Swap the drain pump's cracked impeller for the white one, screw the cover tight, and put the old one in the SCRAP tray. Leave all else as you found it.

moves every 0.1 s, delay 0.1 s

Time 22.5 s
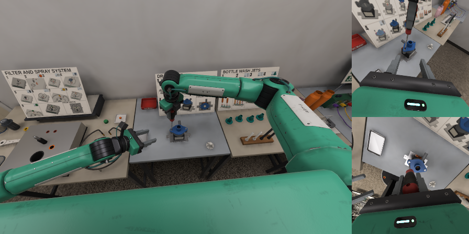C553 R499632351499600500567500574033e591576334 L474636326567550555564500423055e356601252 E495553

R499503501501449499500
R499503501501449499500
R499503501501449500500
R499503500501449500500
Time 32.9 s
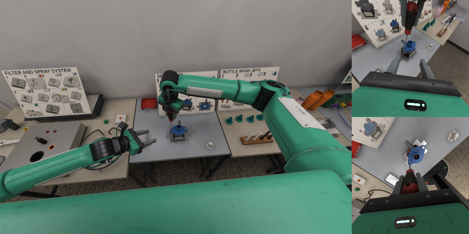C553 R498632350500600500583500444033e590580333 L474636326567550555564500423055e356601251 E495553

R501499499500500500500
hold
R501502499
R501504499500498501500
R501503499500486500500
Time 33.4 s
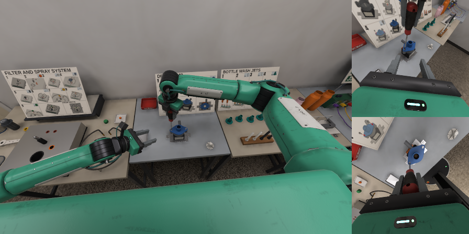C553 R498632350500600500582500443033e589580333 L474636326567550555564500423055e356601251 E495553

R502501499500472500500
R502501500500458500500
R502501500500449500500
R502501500500446499500
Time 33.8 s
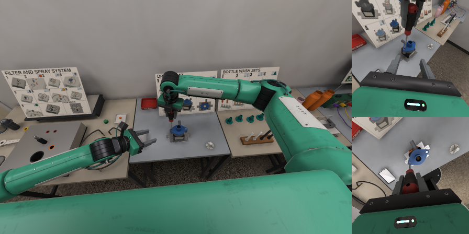C553 R498633350500600500598500479033e590578334 L474636326567550555564500423055e356601251 E495553

R502501500500445499500
R502501501500445499500
R502501501500445500500
R501501501500445500500
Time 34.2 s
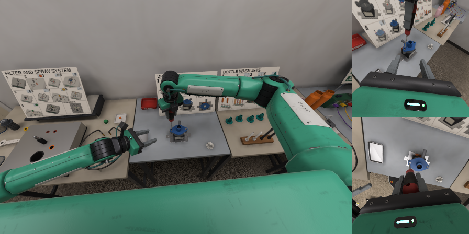C553 R498633351500600500582500557033e590574334 L474636326567550555564500423055e356601251 E495553

R501501500501445499500
R500501500501445499500
R500501500501445499500
R500501500501445500500
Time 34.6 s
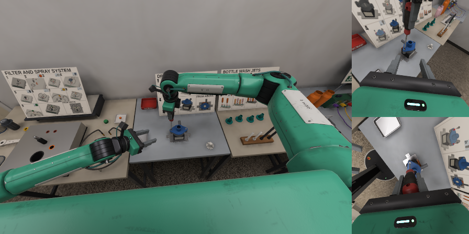C553 R498633351500600500513500599033e590571335 L474636326567550555564500423055e356601251 E495553

R500501500501445500500
R500501500501445500500
R500501499501445499500e497491502
R499501499501445499500
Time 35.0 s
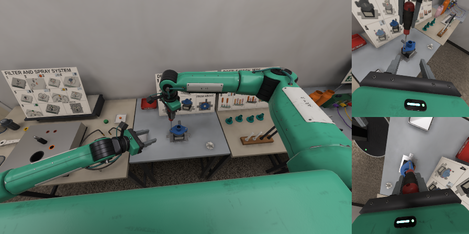C553 R497633351499600499435500576033e589568336 L474636326567550555564500423055e356601252 E495553

R500501499501445500500
R500501498501445500500
R500501498501445500500
R500501498501445500500
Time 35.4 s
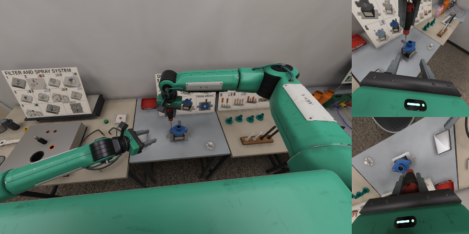C553 R497633351500600499400500503033e588565337 L474636326567550555564500423055e356601251 E495553

R501501498501445500500
R501501498501444500500
R501500498501448500500
R501498498501468501500
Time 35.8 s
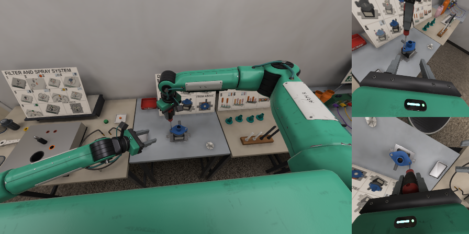C553 R497633350500600500431500428033e587563337 L474636326567550555564500423055e356601252 E495553

R501495499500491501500
R501495500500513501500
R501497500500529501500
R501499500500541500500
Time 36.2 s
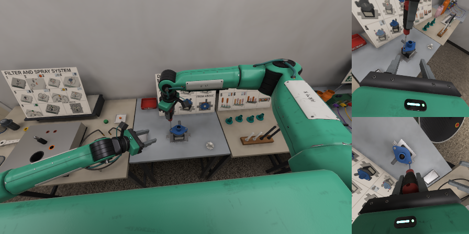C553 R497632350500600500445500416033e588562337 L474636326567550555564500423055e356601251 E495553

R501499500500550500500e499503500
R501499500500553501500
R501499501500554501500
R502499500499554500500
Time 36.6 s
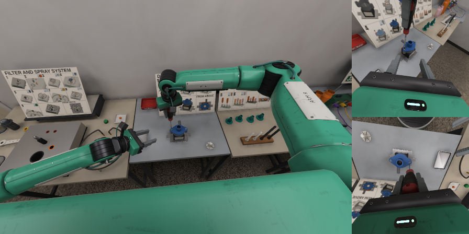C553 R497632351500600500404500472033e588563337 L474636326567550555564500423055e356601251 E495553

R503499500499554500500
R502499500500554501500
R503499500500554501500e502504499
R503499499500555500500
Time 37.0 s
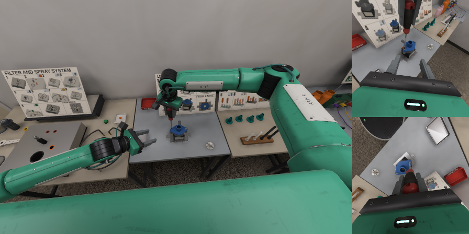C553 R497632351500600500415500552033e589566336 L474636326567550555564500423055e356601251 E495553

R503499499500555500500
R502499498500554501500
R502498498500554501500
R503499498500554500500
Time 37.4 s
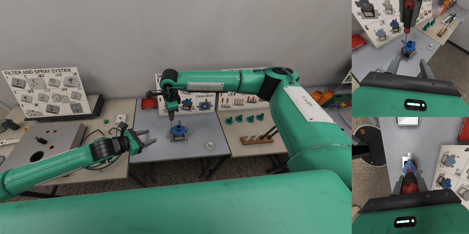C553 R498632351500600500482500598033e590568336 L474636326567550555564500423055e356601251 E495553

R503499498500555500500
R502499497500555500500
R501500497500554501500
R501499497500554501500e500506499
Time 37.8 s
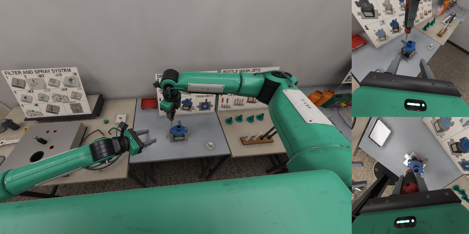C553 R498632351500600500561500579033e590571335 L474636326567550555564500423055e356601251 E495553

R501499498500554500500
R501499498499554500500
R500499497499555501500
R500499497500555500500
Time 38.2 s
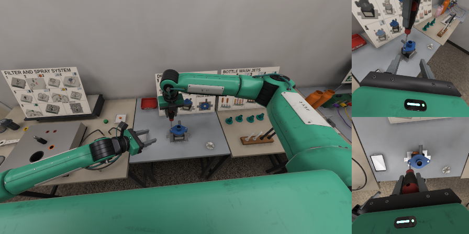C553 R498631350500600500600500509033e590574334 L474636326567550555564500423055e356601251 E495553

R500499498500550500500
R500499498500531500500
R501499498500511500500
hold
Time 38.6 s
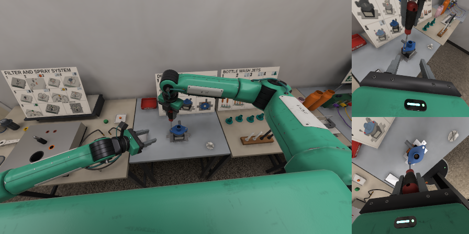C553 R498631350500600500583500444033e590578334 L474636326567550555564500423055e356601251 E495553

R501499499
hold
hold
R501502499
R501504499500498500500
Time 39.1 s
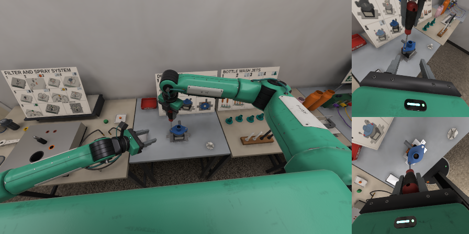C553 R498632350500600500582500443033e590578334 L474636326567550555564500423055e356601251 E495553

R501503499500486500500
R502501499500472500500
R502501499500458500500
R502501500500449500500
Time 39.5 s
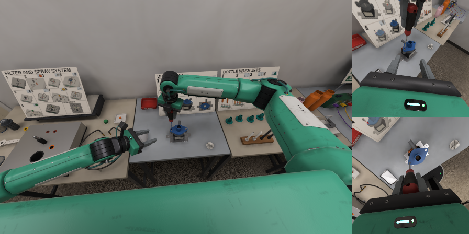C553 R498632350500600500595500469033e590578334 L474636326567550555564500423055e356601251 E495553

R502501500500446500500
R502501500500445500500
R502501500500445499500e500490502
R501501501500445499500
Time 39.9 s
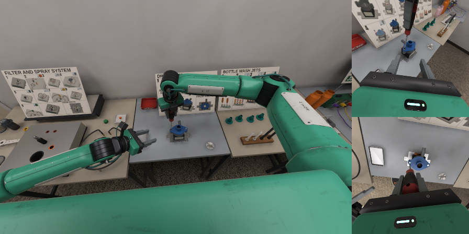C553 R498632351500600500587500549033e590574334 L474636326567550555564500423055e356601251 E495553

R501501501501445499500
R501501500501445500500
R501501500501445500500
R500501501500446500500
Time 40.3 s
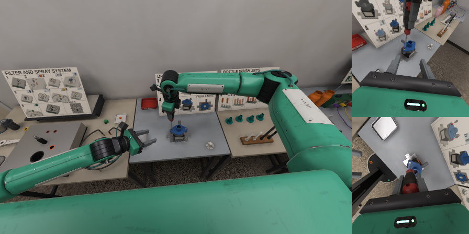C553 R498633351500600500522500597033e590570335 L474636326567550555564500423055e356601251 E495553

R500501501500446499500
R500501500501445499500
R500501499501445500500
R500501499501445500500
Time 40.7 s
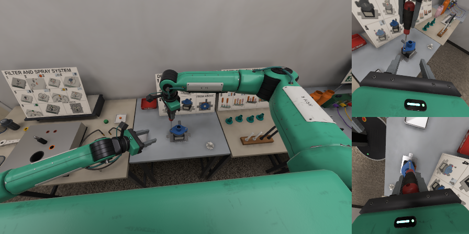C553 R498633351500600499443500582033e589568336 L474636326567550555564500423055e356601251 E495553

R500501499501445500500e496492502
R500501498501445500500
R500501498501445500500
R500501498501445500500
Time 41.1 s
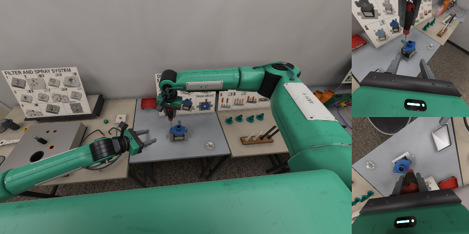C553 R497632351500600500401500513033e588564337 L474636326567550555564500423055e356601252 E495553

R500501498501446500500
R500501498501445500500
R501501498501445500500
R501500498501449500500
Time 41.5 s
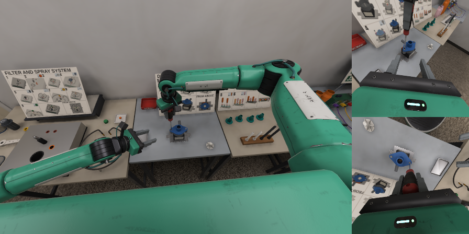C553 R497632351500600500424500435033e587562337 L474636326567550555564500423055e356601252 E495553

R501498498501468500500
R501495499500491501500
R501494500500513501500
R501497500500529501500
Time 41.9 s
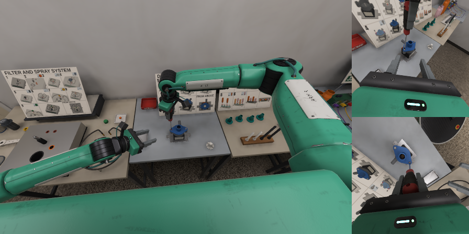C553 R497631350500600500450500413033e588561337 L474636326567550555564500423055e356601251 E495553

R501499499500541500500
R501499500500550500500e499502500
R501499501500553501500
R502499501500554501500
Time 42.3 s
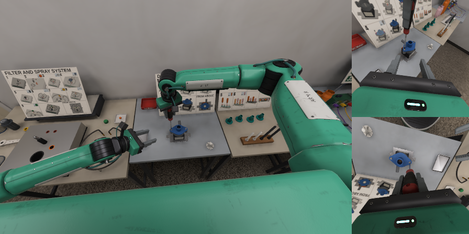C553 R497631351500600500407500463033e588562337 L474636326567550555564500423055e356601251 E495553

R502499500499554501500
R502499500499554501500
R503499500500554500500
R503499499500554500500
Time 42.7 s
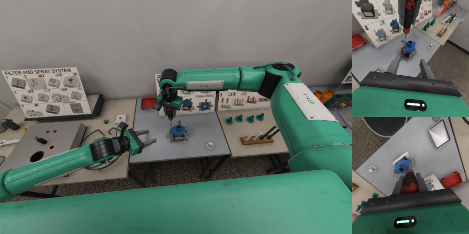C553 R497632351500600500410500543033e589564336 L474636326567550555564500423055e356601251 E495553

R502499499500555501500e500502500
R502499499500555501500
R503499498500554500500
R503499498499554500500
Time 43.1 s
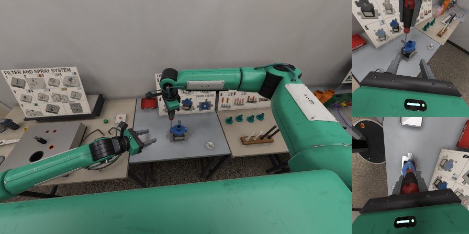C553 R498631351500600500472500596033e589565336 L474635326567550555564500423055e356601251 E495553

R503499498500554501500
R502499498500555501500
R502499497500555500500
R502499497500554500500
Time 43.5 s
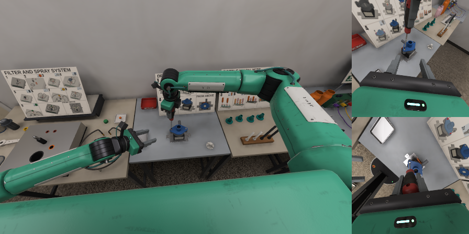C553 R498631351500600500552500585033e590568335 L474635326567550555564500423055e356600251 E495553

R501499497500554501500
R501499497499554501500
R500499497499554500500
R500499498500555500500
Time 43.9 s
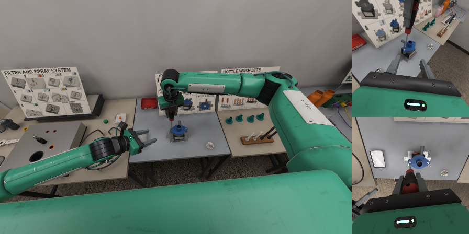C553 R498631350500600500598501519033e591572335 L474635326567550555564500423055e356600251 E495553

R500499498500555500500
R500499498500551500500
R500499498500531500500
hold
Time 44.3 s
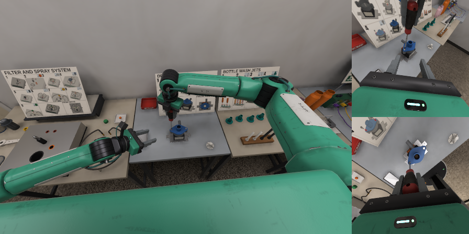C553 R498631350500600500584500446033e590576334 L474635326567550555564500423055e356600251 E495553

R501499499500501500500
hold
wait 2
R501502499
R501505499500498501500
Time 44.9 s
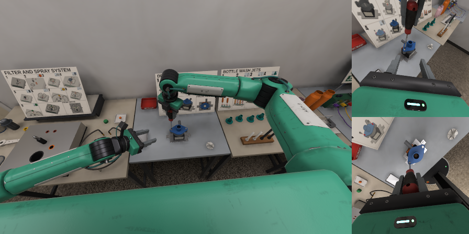C553 R498631350500600500582500443033e590576334 L474635326567550555564500423055e356600251 E495553

R501504499500487500500
R502501499500472500500
R502501499500458500500e499490502
R502501500500450500500
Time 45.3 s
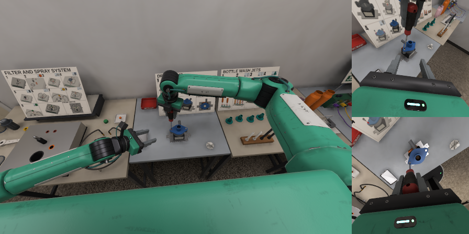C553 R498632350500600500595500469033e590576334 L474635326567550555564500423055e356601252 E495553

R502501500500446499500
R502501500501445499500
R502501500501445500500
R502501501500446500500
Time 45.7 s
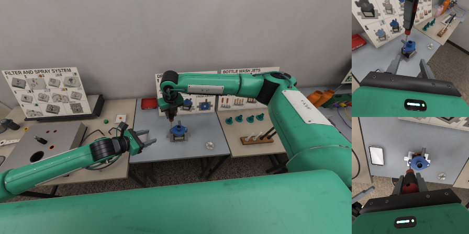C553 R498633350500600500587500549033e590572335 L474636326567550555564500423055e356601251 E495553

R501501501500446499500
R501501501501445499500
R501501500501445500500
R501501500501446500500
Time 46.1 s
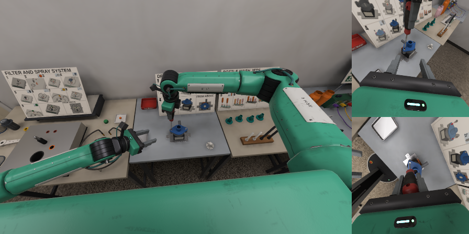C553 R498633351500600500523500597033e590569336 L474636326567550555564500423055e356601251 E495553

R500501500501445499500
R499501500501445499500
R500501500501445499500
R500501500501445500500
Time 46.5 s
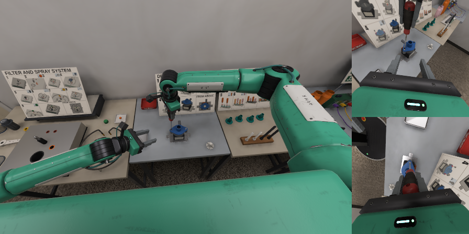C553 R497632351500600500443500582033e589566336 L474636326567550555564500423055e356601251 E495553

R500501499501446500500
R499501499501446500500
R499501499501445500500
R500501498501445500500e499493501
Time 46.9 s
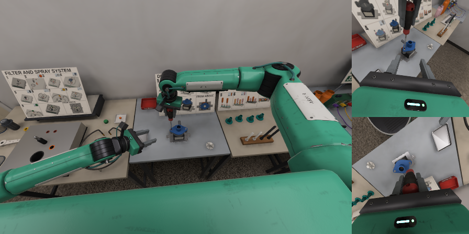C553 R497632351500600500401500513033e588564337 L474636326567550555564500423055e356601252 E495553

R500501498501445500500
R500501498501445500500
R501501498501445500500
R501500498501449500500
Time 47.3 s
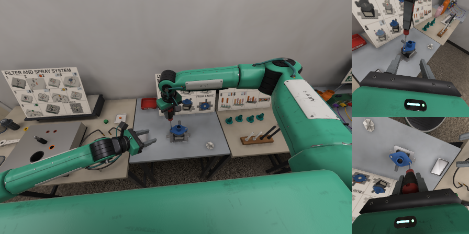C553 R497632351500600500424500435033e587561337 L474636326567550555564500423055e356601252 E495553

R501498498500469500500
R501495499500492501500
R501495499500513501500
R501497499500528501500
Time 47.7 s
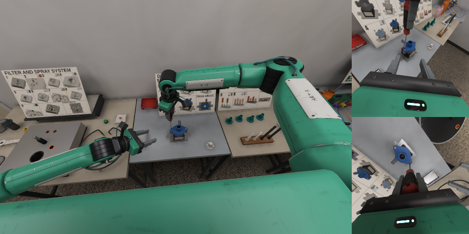C553 R497631350500600500450500414033e588560337 L474636326567550555564500423055e356601251 E495553

R501498500500541500500
R501498501500550500500
R501499501500553500500
R502500500500554501500e499502500
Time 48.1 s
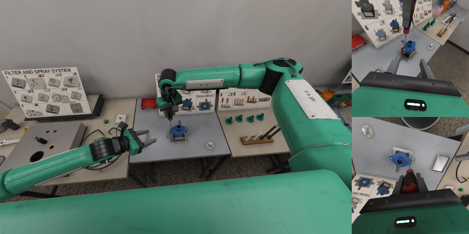C553 R497631351500600500407500463033e588561337 L474636326567550555564500423055e356601251 E495553

R502499500500554501500
R503498500499554501500
R503499500499555501500
R503499499500555500500
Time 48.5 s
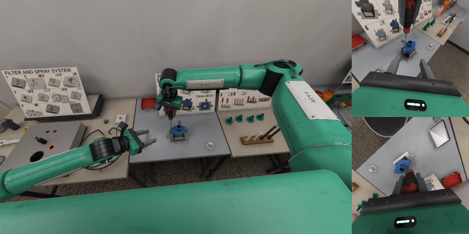C553 R497631351500600500410500543033e588562337 L474636326567550555564500423055e356601251 E495553

R502499499500554500500
R502499499500554501500
R502499498500554501500
R503499498500554500500
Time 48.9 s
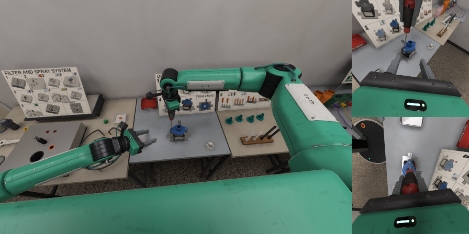C553 R498631351499600500472500596033e589565336 L474636326567550555564500423055e356601251 E495553

R503500498500554500500
R502499498500555501500e501505499
R501499497500555501500
R501499497499554500500
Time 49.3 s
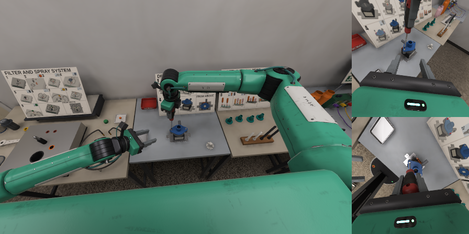C553 R498631351500600500552500585033e590567336 L474636326567550555564500423055e356601251 E495553

R501499497499554500500
R501499498500555500500
R501499498500555500500
R500499497500554501500e499506499
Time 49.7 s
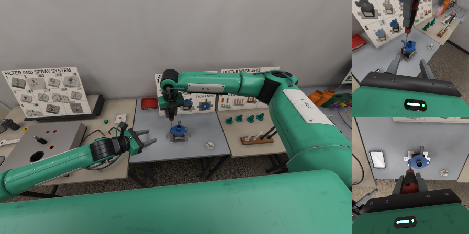C553 R498631350500600500598500519033e590571335 L474636326567550555564500423055e356601251 E495553

R500499497500554501500
R500499498500551500500
R500499498500531500500
R500499499500510500500
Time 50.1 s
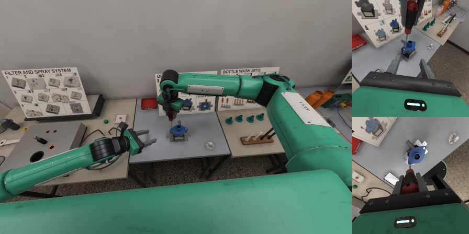C553 R498631350500600500584500446033e590574334 L474636326567550555564500423055e356601251 E495553

R501499499
hold
R501499499500500500500
R501502499
R501505499500499500500
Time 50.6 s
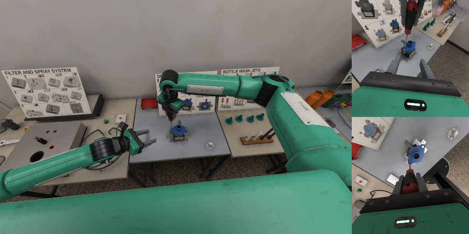C553 R498631350500600500582500443033e590574334 L474636326567550555564500423055e356601251 E495553

R501503499500493500500
R502501499500484500500
R502501499500468500500
R502501500500454500500
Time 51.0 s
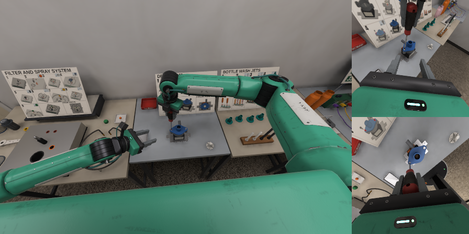C553 R498632350500600500588500453033e590574335 L474636326567550555564500423055e356601251 E495553

R502501500500448500500
R502501500500447500500
R502501500501446500500
R502501500501446500500e499490502
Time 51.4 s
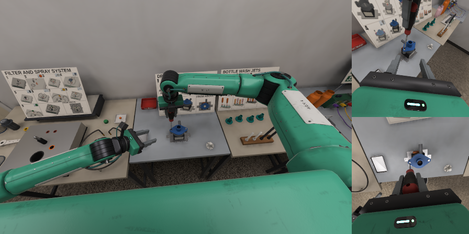C553 R498632350500600500597500525033e590572335 L474636326567550555564500423055e356601251 E495553

R501501500500447499500
R501501501500447499500
R501501501500446500500
R501501500501446500500
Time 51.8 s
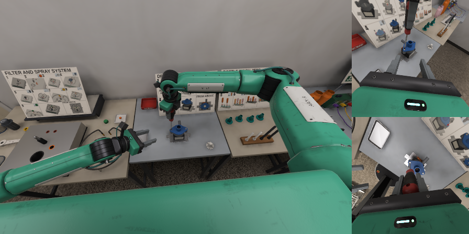C553 R498632351500600500548500587033e590567336 L474636326567550555564500423055e356601251 E495553

R500501500501447500500
R500501500501447500500
R500501500501447500500
R500501499501446499500
